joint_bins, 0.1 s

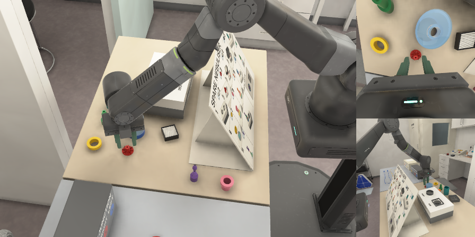R joints -15 65 64 0 51 90, 674 95 844, 0 0 -100, -97 -25 0, 34. Torso joints 524. Base. Camera 511 755 1737, 1 -65 -76, -100 -3 1

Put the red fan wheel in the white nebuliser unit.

128 130 128 129 126 127 79 128 128 128 128
